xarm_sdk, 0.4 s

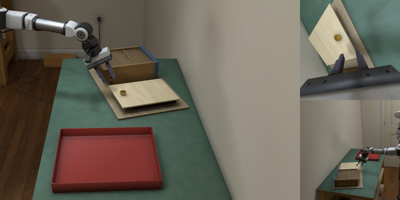R 791 -69 99, 31 -33 -89, -69 56 -45, 35. Base. Camera -182 -1336 865, 61 63 -48, 73 -68 4
arm.set_servo_cartesian([790.6, -69.0, 99.1, -153.4, -3.2, -130.7])
arm.set_gripper_position(274)
base.move(0.0, 0.0, 0.0)

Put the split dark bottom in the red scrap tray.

arm.set_servo_cartesian([783.3, -21.6, 104.0, -138.0, -1.1, -140.9])
